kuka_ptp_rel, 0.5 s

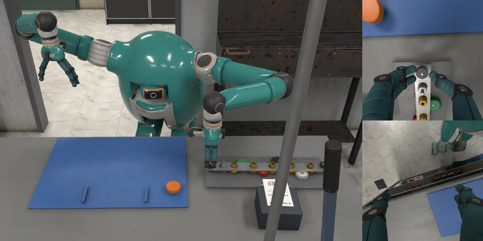R joints 136 111 -70 131 128 -108 -33, 301 -319 211, 0 0 -100, 0 100 0, 126, tips 0 -75 146, 12 74 147, -12 74 147. L joints 87 90 -49 114 -80 95 -123, 454 322 61, 0 0 -100, -99 -17 0, 25, tips 0 22 146, 12 -21 146, -12 -20 147. Torso joints 389. Base. Camera 1439 471 902, -80 -21 -56, -25 97 0

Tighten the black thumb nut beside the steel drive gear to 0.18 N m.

R: PTP_REL {A1 -0.11, A2 0.06, A3 -0.11, A4 0.09, A5 -0.09, A6 0.14, A7 -0.07}
L: PTP_REL {A1 -0.44, A2 0.00, A3 -0.83, A4 0.40, A5 -0.64, A6 -1.13, A7 32.35}
L: GRIP(27.1)
